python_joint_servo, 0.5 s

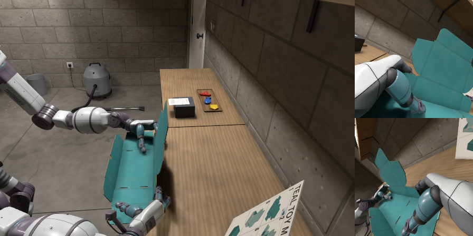R joints 55 26 7 55 88 -93 -10, 769 -348 906, -32 87 -38, 94 34 -2, 119, tips 21 -14 152, 30 129 154, 6 130 155. L joints 39 12 -22 88 48 -21 32, 825 -28 896, 36 -85 -38, -92 -25 -31, 57, tips 23 4 154, 30 -66 153, 6 -80 154. Torso joints 501. Base. Camera 834 -929 1568, 8 85 -51, 100 -9 1
right.servo_j([0.957, 0.450, 0.130, 0.952, 1.540, -1.617, -0.167])
right.gripper.move(0.119)
right.move_thumb(0.021, -0.014, 0.152)
right.move_index(0.030, 0.129, 0.154)
right.move_middle(0.006, 0.130, 0.155)
left.servo_j([0.676, 0.202, -0.387, 1.542, 0.838, -0.366, 0.551])
left.gripper.move(0.057)
left.move_thumb(0.023, 0.004, 0.154)
left.move_index(0.030, -0.066, 0.153)
left.move_middle(0.006, -0.080, 0.154)
torso.move(0.501)
base.move(0.000, 0.000, 0.000)

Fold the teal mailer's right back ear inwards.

right.servo_j([0.830, 0.433, 0.173, 1.137, 1.574, -1.612, -0.125])
right.move_index(0.030, 0.130, 0.154)
left.servo_j([0.685, 0.223, -0.424, 1.515, 0.864, -0.310, 0.504])
left.gripper.move(0.059)
left.move_thumb(-0.007, 0.006, 0.149)
left.move_index(0.030, -0.065, 0.153)
torso.move(0.500)
